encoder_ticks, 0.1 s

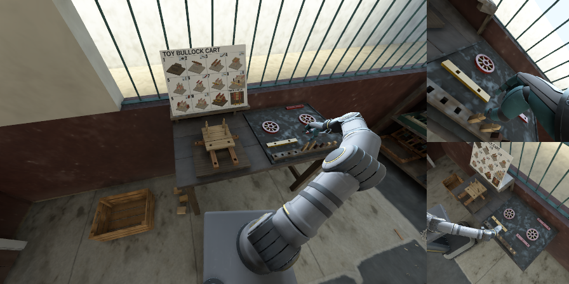R joints 59 49 20 61 20 51 -65, 515 -358 896, 1 1 -100, 99 13 1, 23, tips 12 15 105, 12 64 105, 6 36 62. Torso joints 479. Base. Camera 17 155 1448, 65 -2 -76, -3 -100 0
2715,2608,2275,2743,2273,2629,1304,23,12,15,105,12,64,105,6,36,62,479,0,0,2048

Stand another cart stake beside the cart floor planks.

2744,2641,2285,2718,2273,2654,1244,23,12,14,105,12,64,105,6,36,62,479,0,0,2048
